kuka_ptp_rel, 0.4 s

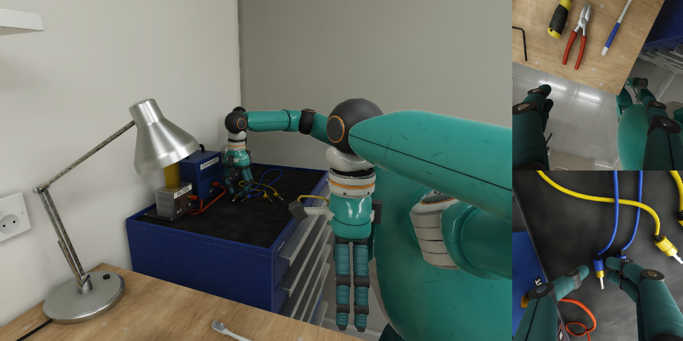R joints 101 78 -68 98 101 -92 -117, 512 -285 26, 1 3 -100, -95 32 -1, 24, tips 0 -21 145, 12 20 146, -12 20 146. L joints 90 120 -34 144 -47 94 -34, 236 301 114, 0 0 -100, 0 -100 0, 126, tips 0 75 145, 12 -74 147, -12 -74 147. Torso joints 433. Base. Camera 309 720 418, 13 -95 -30, -99 -13 -2

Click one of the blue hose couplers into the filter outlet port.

R: PTP_REL {A1 -0.81, A2 -0.06, A3 -0.15, A4 0.22, A5 -0.50, A6 0.80, A7 0.00}
R: GRIP(24.6)
L: PTP_REL {A1 -0.01, A2 -0.07, A3 0.03, A4 -0.01, A5 -0.01, A6 0.02, A7 0.06}
